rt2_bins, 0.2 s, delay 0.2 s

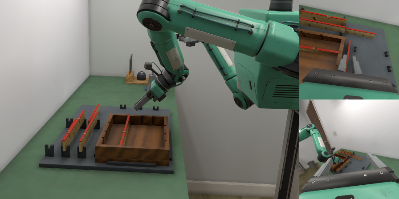R 351 -429 324, 74 66 -7, 66 -75 -5, 110. L 511 -119 97, 70 -3 -71, -4 -100 0, 17. Base. Camera 476 1137 510, -1 -96 -29, -100 0 4

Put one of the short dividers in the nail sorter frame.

0 128 128 128 128 128 128 0 129 128 120 128 128 128 216 128 128 128
